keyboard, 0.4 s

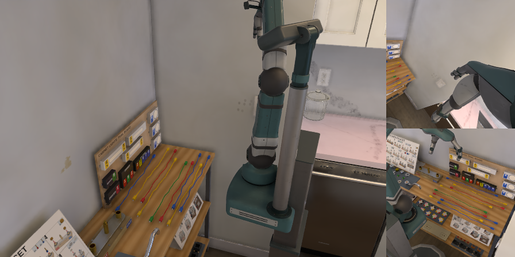R 272 304 1392, 0 100 0, 5 0 100, 96, tips 15 -12 123, 21 106 124, 4 104 125. Camera 1940, 0 47 89, 100 0 0

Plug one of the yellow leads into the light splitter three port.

> x24 index -5 0 0 middle 3 -54 -51
